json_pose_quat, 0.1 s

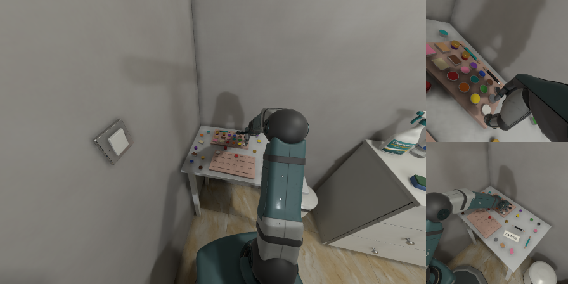R 670 -163 54, 0 0 -100, 96 -28 -1, 22, tips 15 21 124, 15 73 125, 6 44 74. Base. Camera 22 160 687, 72 -11 -68, -15 -99 0
{"arm": {"position": [0.670, -0.163, 0.054], "rotation": [0.002, -0.801, -0.599, 0.001], "gripper": 0.022, "thumb": [0.015, 0.021, 0.124], "index": [0.015, 0.073, 0.125], "middle": [0.006, 0.044, 0.074]}, "base": [0.000, 0.000, 0.000]}

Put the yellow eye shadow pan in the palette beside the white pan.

{"arm": {"position": [0.679, -0.214, 0.051], "rotation": [-0.001, -0.821, -0.570, -0.002], "index": [0.015, 0.072, 0.125], "middle": [0.006, 0.044, 0.073]}}
